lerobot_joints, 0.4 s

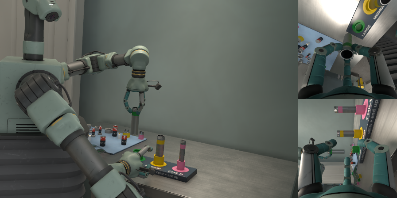R joints 42 37 -92 126 -37 -53 -44, 433 31 96, 70 71 0, -36 35 -87, 61, tips 0 -39 146, 33 19 146, -33 19 146. L joints 100 51 -84 110 -128 129 -65, 458 274 227, 2 5 -100, 19 -98 -4, 27, tips 0 20 146, 19 -11 146, -19 -11 146. Torso joints 435. Base. Camera 33 -1167 520, 31 94 -16, 95 -30 8
{"right_j1.pos": 41.8, "right_j2.pos": 37.3, "right_j3.pos": -91.7, "right_j4.pos": 126.3, "right_j5.pos": -36.9, "right_j6.pos": -52.6, "right_j7.pos": -44.0, "right_grip.pos": 43, "right_thumb_x.pos": 0.0, "right_thumb_y.pos": -39.2, "right_thumb_z.pos": 146.2, "right_index_x.pos": 33.4, "right_index_y.pos": 19.2, "right_index_z.pos": 146.4, "right_middle_x.pos": -33.4, "right_middle_y.pos": 19.2, "right_middle_z.pos": 146.4, "left_j1.pos": 100.2, "left_j2.pos": 51.3, "left_j3.pos": -84.0, "left_j4.pos": 110.2, "left_j5.pos": -127.8, "left_j6.pos": 128.6, "left_j7.pos": -65.3, "left_grip.pos": 19, "left_thumb_x.pos": 0.0, "left_thumb_y.pos": 20.4, "left_thumb_z.pos": 145.9, "left_index_x.pos": 19.0, "left_index_y.pos": -11.1, "left_index_z.pos": 145.8, "left_middle_x.pos": -18.9, "left_middle_y.pos": -11.0, "left_middle_z.pos": 145.9, "t1.pos": 435.2, "forward.pos": 0.0, "left.pos": 0.0, "turn_left.pos": 0.0}

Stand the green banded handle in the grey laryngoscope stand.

{"right_j1.pos": 41.7, "right_j2.pos": 37.3, "right_j3.pos": -91.7, "right_j4.pos": 126.4, "right_j5.pos": -36.9, "right_j6.pos": -52.6, "right_j7.pos": -44.1, "right_grip.pos": 43, "right_thumb_x.pos": 0.0, "right_thumb_y.pos": -39.4, "right_thumb_z.pos": 146.0, "right_index_x.pos": 33.8, "right_index_y.pos": 19.3, "right_index_z.pos": 146.5, "right_middle_x.pos": -33.8, "right_middle_y.pos": 19.3, "right_middle_z.pos": 146.5, "left_j1.pos": 94.0, "left_j2.pos": 43.7, "left_j3.pos": -82.7, "left_j4.pos": 110.9, "left_j5.pos": -129.7, "left_j6.pos": 124.7, "left_j7.pos": -55.3, "left_grip.pos": 9, "left_thumb_x.pos": 0.0, "left_thumb_y.pos": 5.7, "left_thumb_z.pos": 139.3, "left_index_x.pos": -0.4, "left_index_y.pos": -0.3, "left_index_z.pos": 135.4, "left_middle_x.pos": 0.5, "left_middle_y.pos": -0.2, "left_middle_z.pos": 135.4, "t1.pos": 435.2, "forward.pos": -0.1, "left.pos": -0.1, "turn_left.pos": 0.0}
